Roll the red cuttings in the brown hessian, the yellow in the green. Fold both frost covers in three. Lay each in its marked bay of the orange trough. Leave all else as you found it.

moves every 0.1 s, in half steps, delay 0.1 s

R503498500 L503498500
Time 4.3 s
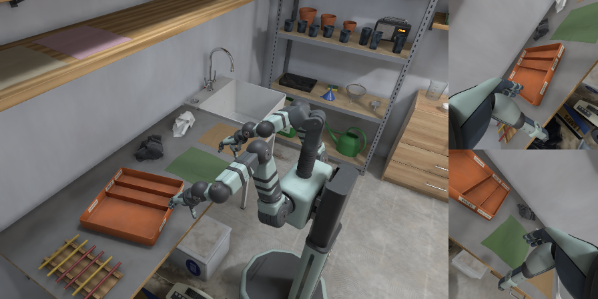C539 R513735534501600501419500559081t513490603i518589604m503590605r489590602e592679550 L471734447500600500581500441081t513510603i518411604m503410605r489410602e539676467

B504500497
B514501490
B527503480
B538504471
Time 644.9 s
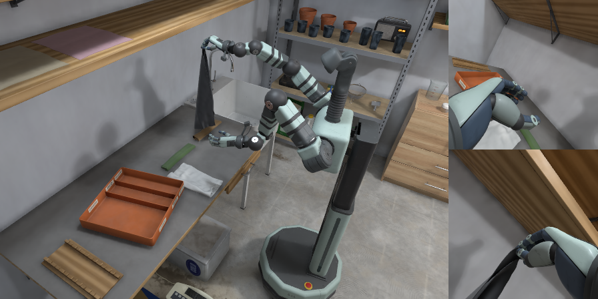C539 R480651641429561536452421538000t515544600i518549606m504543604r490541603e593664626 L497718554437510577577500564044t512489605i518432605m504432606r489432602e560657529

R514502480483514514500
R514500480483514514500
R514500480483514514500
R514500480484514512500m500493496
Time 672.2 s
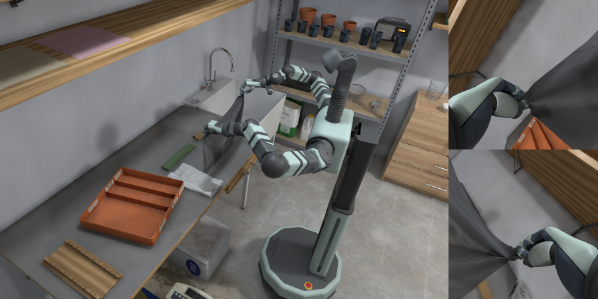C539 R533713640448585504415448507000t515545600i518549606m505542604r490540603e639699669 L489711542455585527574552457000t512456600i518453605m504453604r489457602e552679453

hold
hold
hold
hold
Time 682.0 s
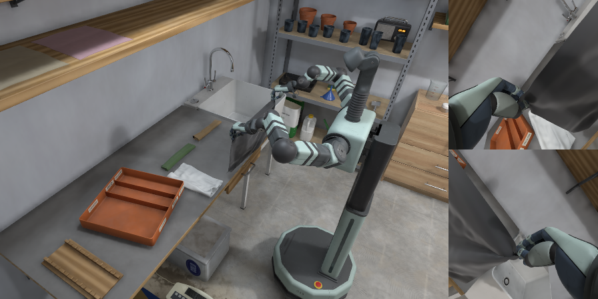C539 R582728652474596511412472539000t515545600i519549606m505542604r490540603e673692668 L523725557477596516579528445000t512456600i518453605m504453604r489457602e563677470

R519542488497508494500e494490497 L520540489496494493500
R510550496497504491500e493496498 L510548496496498493500
R503554500497502491500e493502501 L504552499496500493500
R499554501497502494500e491512503 L501552501494500494500
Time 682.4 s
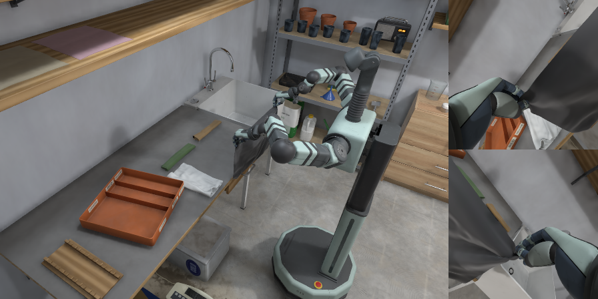C539 R585737650480597510413478544000t515545600i519549606m505542604r490540603e672689668 L526735556481597513581523447000t512456600i518453605m504453604r489457602e562678471

R493550504497500494500 L496550504496500496500
R486546508497500494500 L487546507499500496500
R477540514 L477540514499500496500
R467534518499500499500 L469536519497500497500
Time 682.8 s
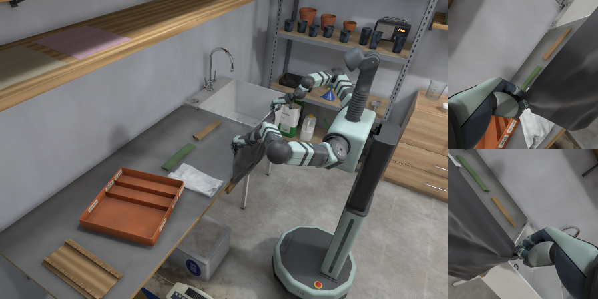C539 R582748651484598508413482545000t515545600i519549606m505542604r490540603e669692668 L524746557485598510582518446000t512456600i518453605m504453604r489457602e559681474

R463528522499500499500 L463530522
R461528523499500499500 L463528522499500499500
R463528522500500497500 L464528521497500497500
R464528521500498497500 L464530521e483522534
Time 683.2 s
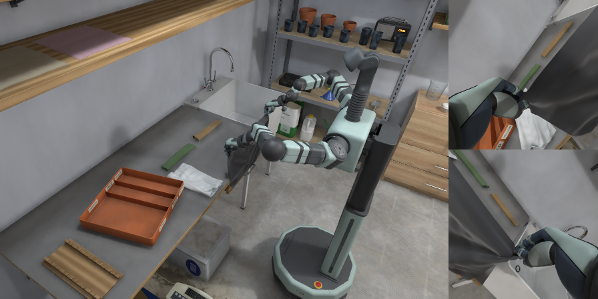C539 R573756657486599508412484545000t515545600i519549606m505542604r490540603e663696668 L514754563487599508583515446000t512456600i518453605m504453604r489457602e554684483

R466530519497500497500 L466532522500500497500
R466532519497500497500 L467534521499500496500
R466532519 L467534521
R466534519499500499500 L467534521497500497500
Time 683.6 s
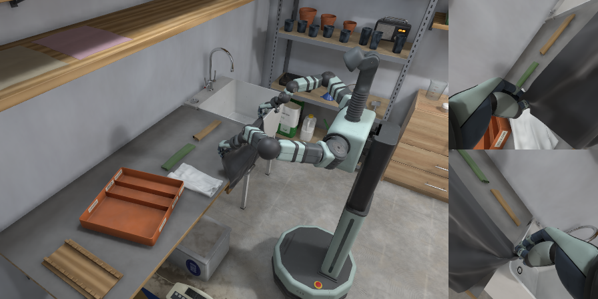C539 R566763661489599506412487545000t515545600i519549606m505542604r490540603e658698667 L507760567489599507583513446000t512456600i518453605m504453604r489457602e552688488

R466534519499500496500 L469534519497500497500
R469534519499500496500e461524491 L467534518497500497500
R469534519497500497500 L469538516499500496500
R470538518497500497500 L471538517499500496500
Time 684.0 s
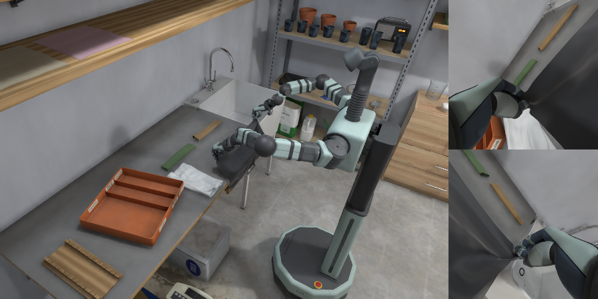C539 R558772666492600504411491545000t515545600i519549606m505542604r490540603e649703665 L499769572493600505583509445000t512456600i518453605m504453604r489457602e549693498

R473540515499500496500 L474540517497500497500
R476542512499500496500 L474542517497500497500
R477540514499500496500 L477542514497500497500
R480538511499500496500 L481540512497500497500
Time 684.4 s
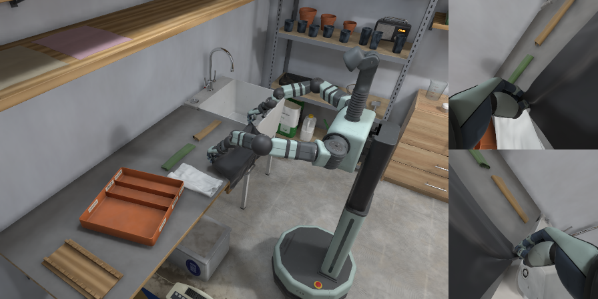C539 R552781669495600503411495545000t515545600i519549606m505542604r490540603e642707662 L493779575496600503584505445000t512456600i518453605m504453604r489457602e548699507

R486532508497500497500 L489534508497500497500
R491524506 L491524506
R497512503 L496510501
L501502499500500500500
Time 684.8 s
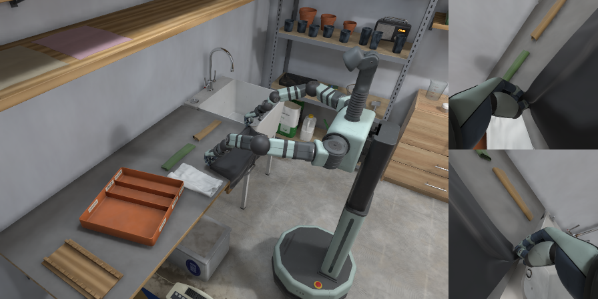C539 R549787671497600501411497545000t515545600i519549606m505542604r490540603e638710660 L490784577497600502584503445000t512456600i518453605m504453604r489457602e548703512

hold
hold
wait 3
R501500499
hold
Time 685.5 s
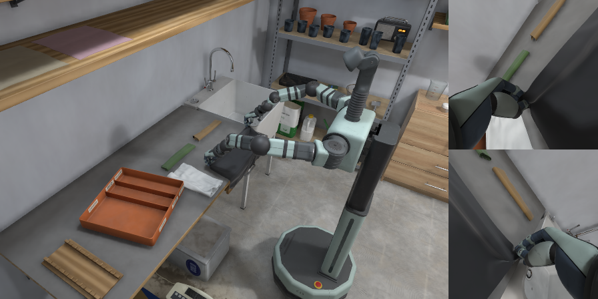C539 R549787671497600501411497545000t515545600i519549606m505542604r490540603e638710659 L490785577497600502584503445000t512456600i518453605m504453604r489457602e548703512

hold
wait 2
B502500500
B510500500
B521500500
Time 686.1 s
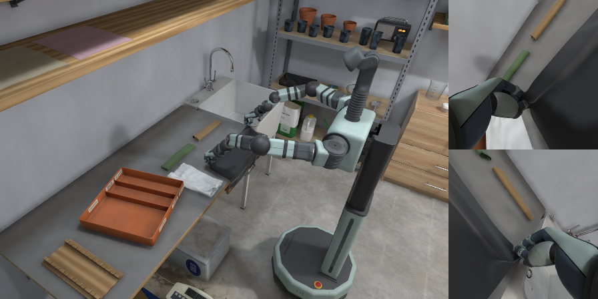C539 R549787671497600501411496545000t515545600i519549606m505542604r490540603e636711660 L490784577497600502584503445000t512456600i518453605m504453604r489457602e547703513

L497502503 B531500501
B538500501
B542500501
B543500500
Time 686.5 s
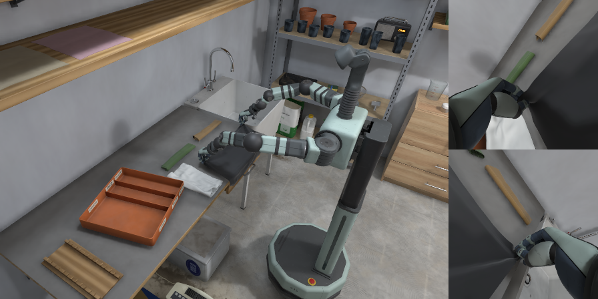C539 R536788678497600501411497545000t515545600i519549606m505542604r490540603e622711667 L477785584497600502584503445000t512456600i518453605m504453604r489457602e534704521

B540500501
B535500501
B527500501
B517500500
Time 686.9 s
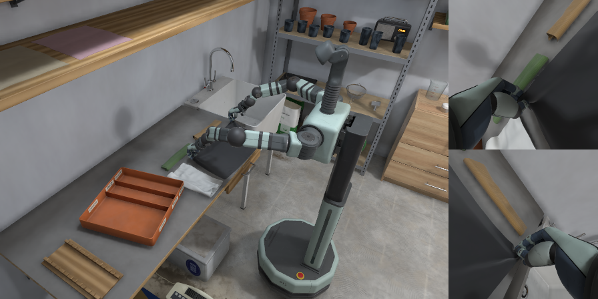C539 R522787685497600501411497545000t515545600i519549606m505542604r490540603e612711674 L464785591497600502584503446000t512456600i518453605m504453604r489457602e523703526

R506496497
hold
hold
hold
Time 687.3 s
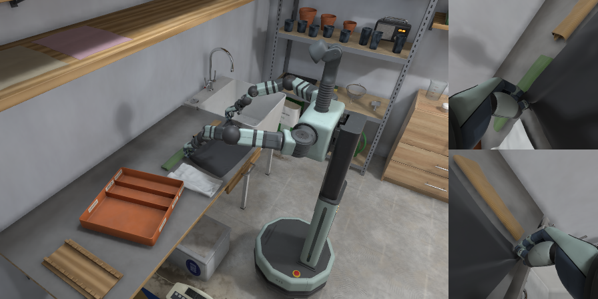C539 R519787687497600501411497545000t515545600i519549606m505542604r490540603e608710677 L460785593497600502584503446000t512456600i518453605m504453604r489457602e519703528

hold
hold
hold
hold
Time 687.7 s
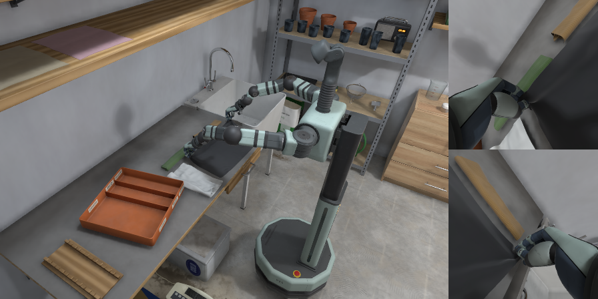C539 R519787687497600501411497545000t515545600i519549606m505542604r490540603e608711676 L461785593497600502584503446000t512456600i518453605m504453604r489457602e519703529

hold
hold
hold
hold
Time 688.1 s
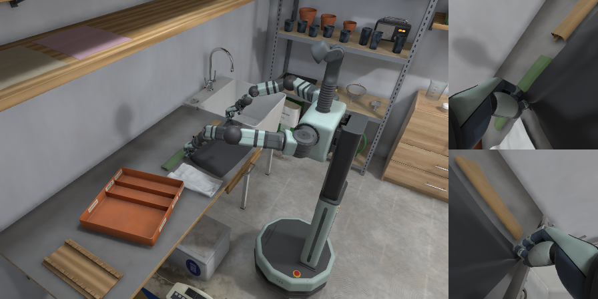C539 R519787687497600501411496545000t515545600i519549606m505542604r490540603e608711676 L461784593497600502584503446000t512456600i518453605m504453604r489457602e519703529

hold
hold
hold
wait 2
R499508501496504493500 L497508500496496493500
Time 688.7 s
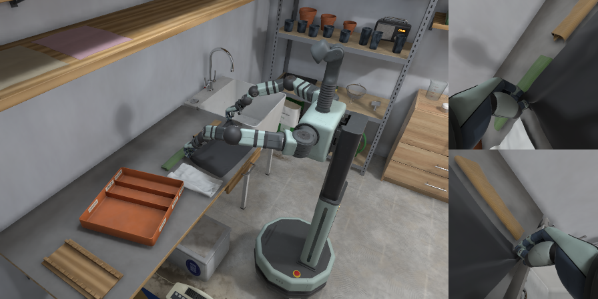C539 R519787687497600501411496545000t515545600i519549606m505542604r490540603e608711676 L461784593497600502584503446000t512456600i518453605m504453604r489457602e519703529

R496516501492508486500 L494516500492494486500
R494520503490510481500 L494520503489492483500
R494520503490510481500 L493520501486492483500
R494518503490510481500 L493520501486492483500
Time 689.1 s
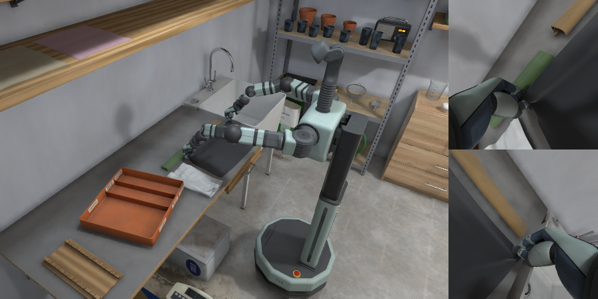C539 R518790688506600496413507549000t515545600i519549606m505542604r490540603e601712672 L460787593506600497586493449000t512456600i518453605m504453604r489457602e520706536

R497516503489510483500 L496518501490492484500
R501508499493506490500 L500510500494494491500
hold
hold
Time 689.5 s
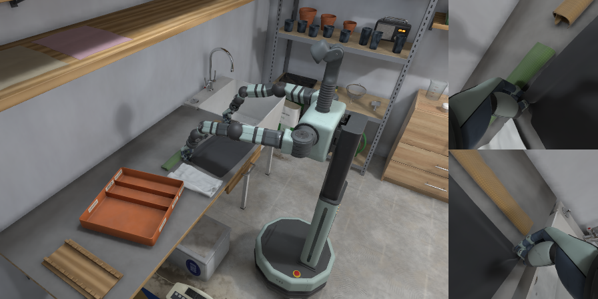C539 R517794688516598489418520553000t515545600i519549606m505542604r490540603e591714662 L458791594517598491587480455000t512456600i518453605m504454603r489457602e525713549

hold
hold
hold
hold
hold
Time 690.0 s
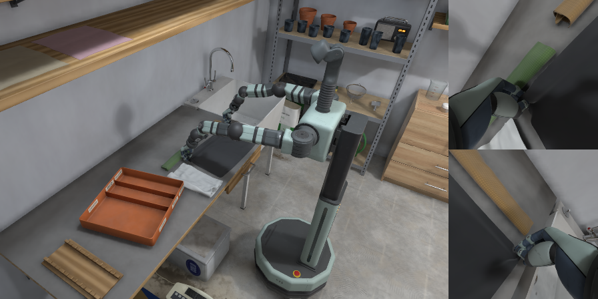C539 R517794688516598489418520553000t515545600i519549606m505542604r490540603e591714662 L458791594517598491587480455000t512456600i518453605m504454604r489457602e525713550

hold
Rt502519488i497478489m499493496 Lt504481488i498520491m500507497
Rt500507496i498485494m499498498r499503500 Lt502492496i499512495m500504499r500498500
R503498497t498491503i499496498m499504500r500506499 L503498497t501509503i499501499m499498501r500494500
R501498499t497484505i499500499m499507501 L501498499t500515505i499497500m500496502r500493500
R501498499t497482505i498499499m499507501r500507500 L501498499t500518505m500495502
R501496499t497479504i498502499m498510501r500508500 L501498499t501522505i498495500m500492502r500494500
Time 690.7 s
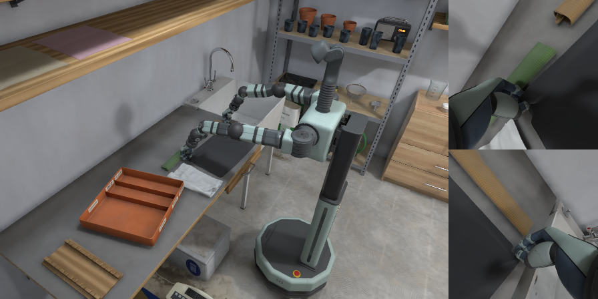C539 R517794689516598489418520554000t514537603i519550606m504547605r490545602e590715661 L458791594517598491587480455000t513460601i518450606m503454604r489452602e525714551

R501496499t498491502i499501500m499504501r500505500 L501498499i499498499r500497500
Rt500495500i500505500m500505500r500506500 L501496499t500506500i499494499m500492500r501495500
R503498497t500501499i501503500m501501500r500503500 L501494499t500498499i500498499m500496500r501499500
R501496499t501498499i500506500m500504500r500506500 Lt499500499i500495500m500493500r500496500
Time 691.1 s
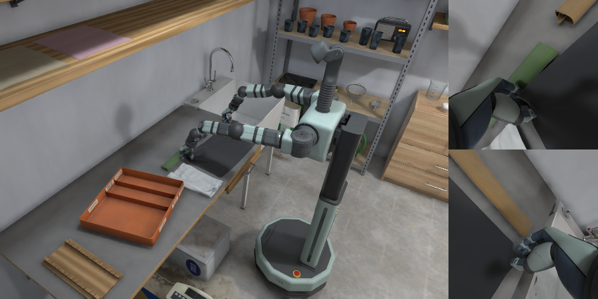C539 R516794689517598489418520554016t512524605i517552605m503554605r490553602e589715660 L457791595517598491587480455020t513478605i517446605m503445605r489447602e526715552

Rt501500500i500502500m500501500r500502500 L503496497m500495500
Rt500496500i500504500m500504500r500504500 Lt500505500i500493500m500492499r500494500
R506498497t500496500i500504500m500504500r500504500 Li500494500
Rt500496500 L506498497
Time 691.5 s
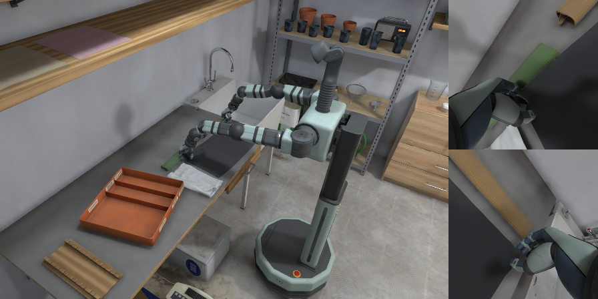C539 R515793689517598489418520554022t513522604i518557605m503557605r490557602e588715658 L457791595517598491587480455027t512479604i517440605m503439605r489442602e527716554

R506498497 Lt500501500i500499500
Li500502501m500500501
Lm500501501
Li500503500m500502501
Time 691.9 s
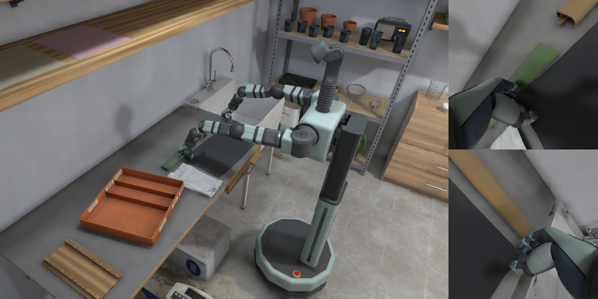C539 R515793689517598489418520554027t513519604i517560605m503559605r490560602e588715658 L456791595517598491587481455031t513481604i517439606m503437605r490440602e527717554

hold
Lm500502500
Lm500502500
hold
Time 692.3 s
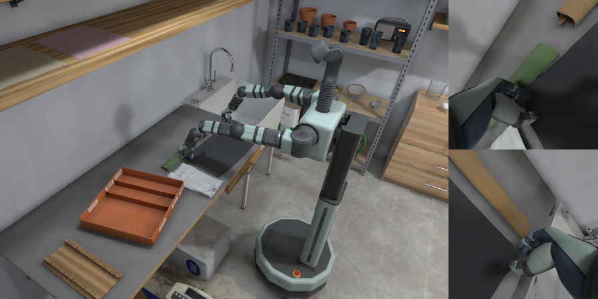C539 R515794689517598489418520554028t513519604i517560605m503559605r490560602e588715658 L456791595517598491587480455029t513481604i517441605m503439605r490440602e527717554

hold
hold
hold
R507496496
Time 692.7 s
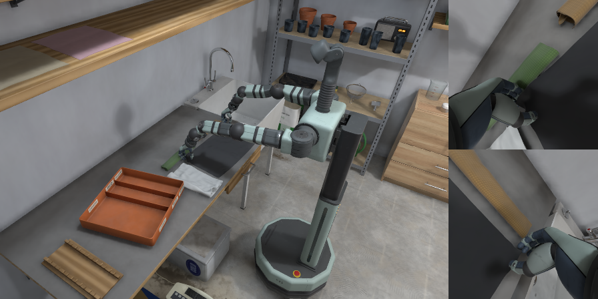C539 R515793689517598489418520554028t513519604i517560605m503559605r490560602e588715658 L456791595517598491587480455028t513481604i517441605m503440605r490440602e527717554

R509496494
hold
hold
hold
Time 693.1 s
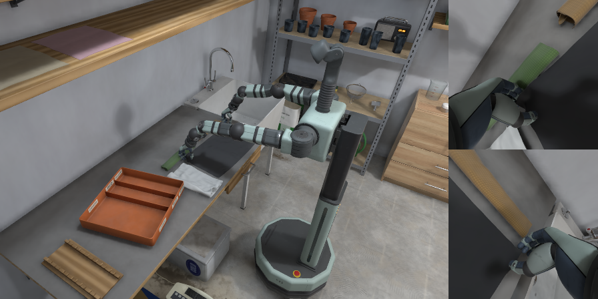C539 R516793689517598489418520554028t513519604i517560605m503559605r490560602e588715659 L456791595517598491587480455028t513481604i517441605m503440605r490440602e527717554

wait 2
R506492497 L503492489
R506484497 L499486484
R507474496 L496478479
R506466494 L498472477
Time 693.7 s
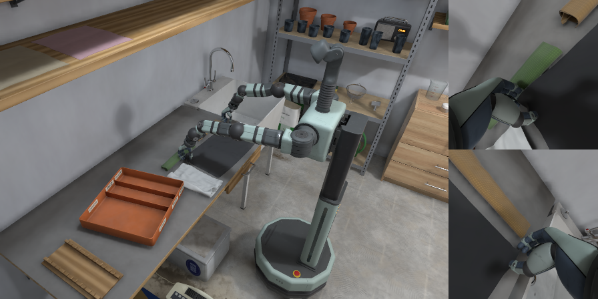C539 R515791689517598489418520554028t513519604i517560605m503559605r490560602e589714659 L455789594517598491587480455028t513481604i517441605m503440605r490440602e527716553

R507454496501498501500 L502458482501500501500
R507446496503496503500 L509448486503498503500
R510444496504492507500 L514438489504496507500
R513446493507488513500 L523438489505494511500e483452436
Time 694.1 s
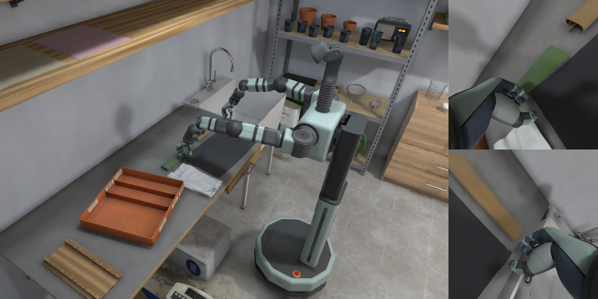C539 R516782689515598491416518552028t513519604i517560605m503559605r490560602e592708664 L455780591516598492588483456028t513481604i517441605m503440605r490440602e523707546

R511460489507480513500 L536452491507490513500e487462435
R509478483505474511500t500499500i500501500m500501500r500501500 L548472492505486511500t500501500i500499500r500499500e492474449
R502490473503470509500 L559488498504482507500
R496498465501468507500m500501500e513512510 L568496504503478506500i500498500m500499500r500499500
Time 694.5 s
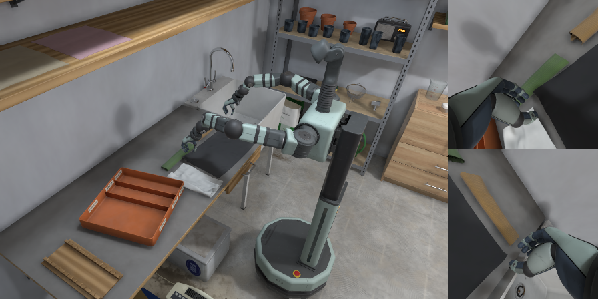C539 R517774686507600497408508538028t513519604i517560605m503560605r490560602e602702672 L463772589507600497593492463029t513481604i517440605m503440605r490440602e520697531

R488502456501466507500t500499500i500501500m500501500r500501500 L573500510503476506500t500501500r500499500
R485502450501466504500t500498500i500501500m500501500 L579500513501476504500t500502500i500498500m500498500r500498500
R481502443501466504500i500501500m500502500r500501500 L585502515501476504500
R480502439501468504500i500501500m500501500r500501500 L587502518500474503500m500498500
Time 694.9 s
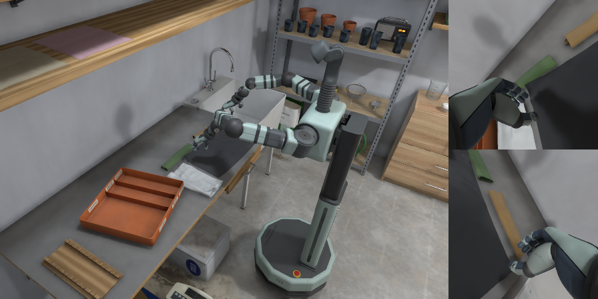C539 R514775677504600499401504514031t512518604i518561605m503561605r490562602e603704674 L478772592504600500598496480032t512483604i517438605m503439605r490438602e520694529

R478504437500468503500t500498500i500502500m500502500r500502500 L587502521500474503500t500501500i500499500r500499500
R475504437500466503500m500501500 L589504523500474503500t500501500i500499500r500499500e524480580
R474504436500466503500t500498500i500502500m500502500r500502500 L590506521500472500500t500502500i500498500m500498500r500498500e538464594
R476504435500468503500 L589504520500470500500m500499500e548462595
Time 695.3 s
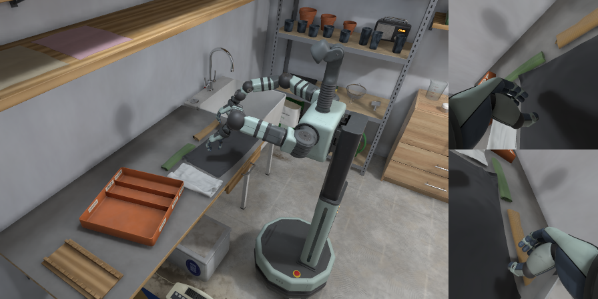C539 R508776663501600500401501489034t512516604i518563605m503563605r490563602e599704670 L497773597501600500600499500034t512484604i517437605m503437606r490437602e523692542

R477506436500468503500t500498500i500502500m500502500r500502500 L587504518500472500500t500502500i500498500m500498500r500498500e552470588
R477506439500470503500i500501500r500501500 L582504518499474501500e554482581
R480504450500476500500t500498500i500502500r500502500 L568504515500478500500t500502500e550486566
R485502462500482500500i500501500m500501500 L549504511500484500500i500499500m500499500r500499500e539490546
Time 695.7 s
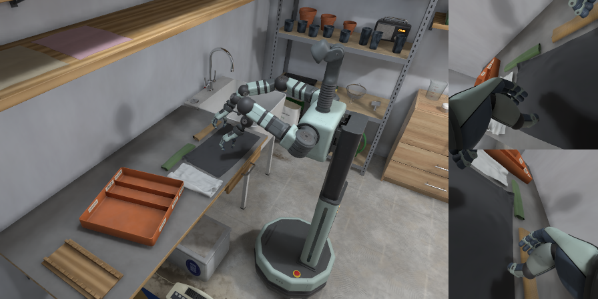C539 R502778649500600500406500465038t512514604i518565605m503565606r489565602e590706662 L517774602501600500598499521038t512486604i517435605m503435606r490435602e537684564

R492500477500490500500 L527502505500490500500e522498526
hold
hold
L500498497
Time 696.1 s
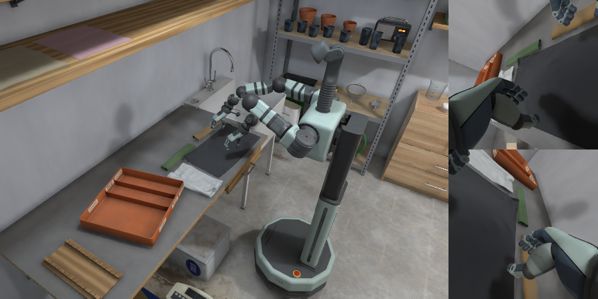C539 R501778647500600500408500460040t512513604i518565605m503566606r489566602e589706660 L520775603500600500597500526040t512487604i517435605m503434606r490434602e540683567

hold
R503498497
R501498499
R499500499 L500500497
R500500497
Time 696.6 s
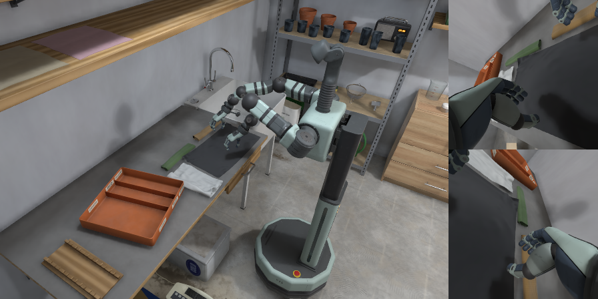C539 R501778647500600500408500461040t512513604i518565605m503566606r489566602e589706660 L520775603501600500597499525040t512487604i517435605m503434606r490434602e540683567

hold
hold
hold
B500497502
B499490506
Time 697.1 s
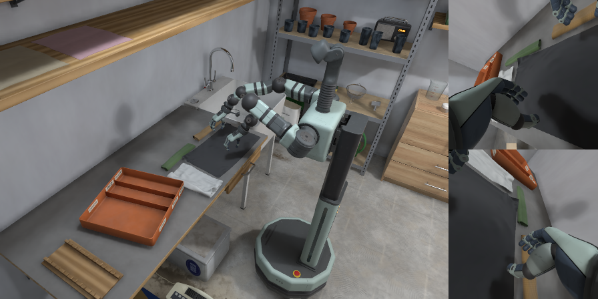C539 R500778647500600500408500461040t512513604i518565605m503566606r489566602e588706659 L520775603501600500597499525040t512487604i517435605m503434606r490434602e540683567

B498483511
B497476515
B497470518
B497464522
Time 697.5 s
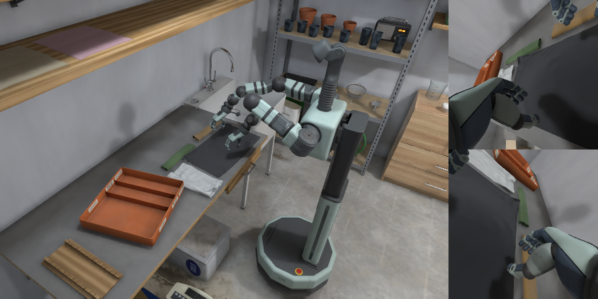C539 R501778648500600500409500458040t512513604i518565605m503566606r489566602e589706663 L522775604501600500596499528040t512487604i517435605m503434606r490434602e543683570

B497458526
B496453530
B496448532
B495444534
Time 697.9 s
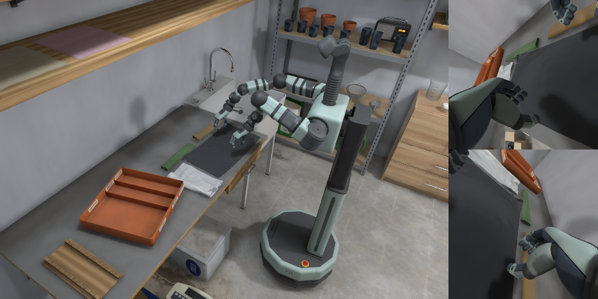C539 R505778652500600500413500451040t512513604i518565605m503566606r489566602e591706674 L529775611501600500593499536040t512487604i517435605m503434606r490434602e553683577

B495441537
B495438539
B496436540
B495434541
